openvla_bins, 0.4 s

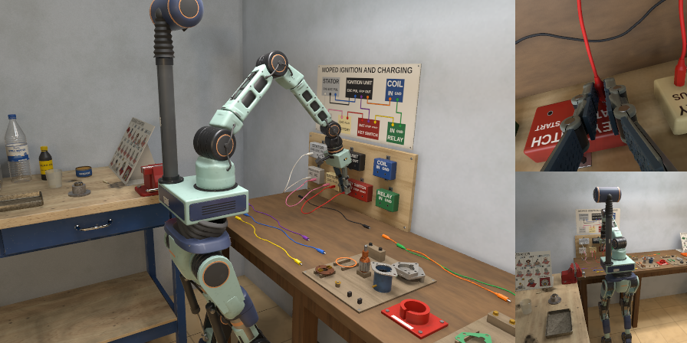R 371 73 1693, 29 87 40, -51 -21 83, 11. Base. Camera 599, 0 -97 -25

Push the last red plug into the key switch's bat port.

135 127 132 128 128 128 0 128 128 128
